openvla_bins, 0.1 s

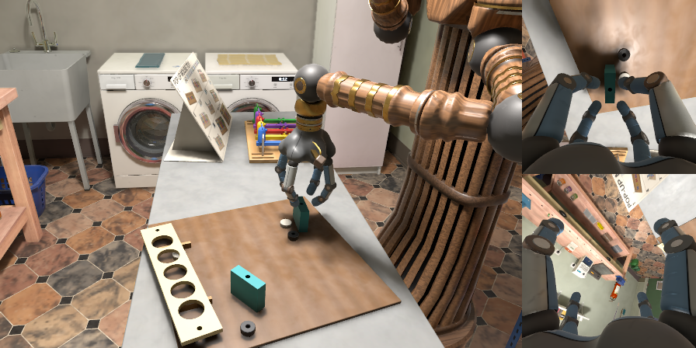R -200 -597 1123, -57 79 22, 26 43 -87, 195, tips 0 -110 179, 109 0 179, 0 109 179, -109 0 179. L 106 51 1019, -2 89 46, -60 36 -71, 53, tips 0 37 179, 36 0 179, 0 -36 179, -36 0 179. Base. Camera 611, 3 -89 -46

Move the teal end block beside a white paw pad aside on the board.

128 128 128 128 128 128 255 128 128 128 128 128 128 128 128 128 128 128 128 128 135 132 128 128 128 64 128 126 127 125 128 128 128 131 128 131 128 128 128 128 128
